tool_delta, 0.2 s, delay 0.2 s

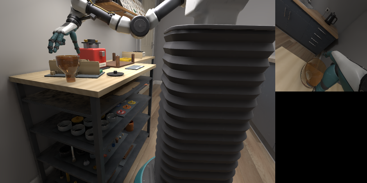R -329 41 681, -3 100 -7, -37 -8 -92, 96, tips 14 -23 119, 22 118 118, 4 122 122, -10 40 66, -22 39 59. Base. Camera 1025, 1 32 95, 100 -2 0

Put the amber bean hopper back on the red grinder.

R500499518501501500500t500499500i500503498m500500500r500500500l501500500 B500500500
